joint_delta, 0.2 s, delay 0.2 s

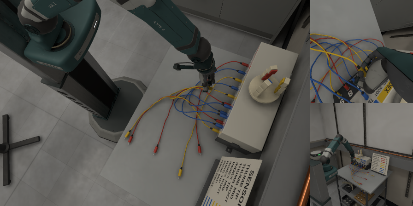R joints -5 49 95 18 -88, 641 19 146, 29 -58 -76, 15 81 -56, 0, tips 18 36 105, 19 58 107, 7 45 62. Torso joints 809. Base. Camera 642 -305 945, -22 25 -94, 94 33 -13

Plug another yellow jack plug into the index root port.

R508599320585481499t503517490i504484488m500500500 B500500500
